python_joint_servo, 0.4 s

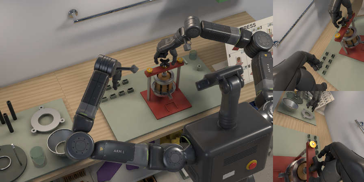R joints 115 27 -81 90 102 -69 6, 517 2 242, 0 0 -100, 50 87 0, 37, tips 15 11 125, 15 82 125, 6 43 74, -10 40 66, -21 39 59. L joints 138 66 -96 108 105 -77 16, 459 263 283, 0 0 -100, -87 50 0, 40, tips 15 -19 124, 24 -74 125, 6 -75 125, -10 -40 66, -22 -39 59. Torso joints 189. Base. Camera -571 635 1434, 61 -28 -74, -42 -91 -1
right.servo_j([2.012, 0.469, -1.415, 1.562, 1.773, -1.210, 0.103])
right.gripper.move(0.037)
right.move_thumb(0.015, 0.011, 0.125)
right.move_index(0.015, 0.082, 0.125)
right.move_middle(0.006, 0.043, 0.074)
right.move_ring(-0.010, 0.040, 0.066)
right.move_little(-0.021, 0.039, 0.059)
left.servo_j([2.404, 1.156, -1.671, 1.892, 1.839, -1.348, 0.272])
left.gripper.move(0.040)
left.move_thumb(0.015, -0.019, 0.124)
left.move_index(0.024, -0.074, 0.125)
left.move_middle(0.006, -0.075, 0.125)
left.move_ring(-0.010, -0.040, 0.066)
left.move_little(-0.022, -0.039, 0.059)
torso.move(0.189)
base.move(0.000, 0.000, 0.000)

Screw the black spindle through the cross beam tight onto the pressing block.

right.servo_j([2.020, 0.471, -1.419, 1.577, 1.756, -1.205, 0.132])
right.gripper.move(0.031)
right.move_thumb(0.015, 0.015, 0.125)
right.move_index(0.015, 0.077, 0.125)
right.move_ring(-0.010, 0.040, 0.065)
right.move_little(-0.021, 0.039, 0.060)
left.move_thumb(0.016, -0.019, 0.124)
left.move_little(-0.021, -0.039, 0.059)
